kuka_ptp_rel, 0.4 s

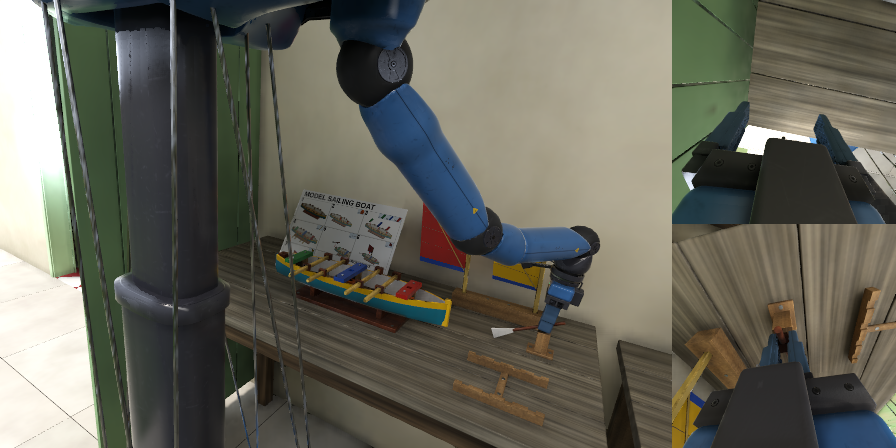R joints 36 38 51 6 -93 54, 542 -522 79, 1 12 -99, -100 0 -1, 15. L joints 57 0 124 9 -113 -52, 304 501 173, 22 7 -97, 1 -100 -7, 94. Torso joints 764. Base. Camera -476 -492 529, 84 48 -26, 52 -85 7

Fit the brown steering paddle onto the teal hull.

R: PTP_REL {A1 -0.34, A2 -1.29, A3 8.53, A4 0.10, A5 -7.14, A6 1.10}
R: GRIP(0.0)
L: PTP_REL {A1 0.05, A2 0.01, A3 -0.02, A4 0.03, A5 0.01, A6 -0.04}
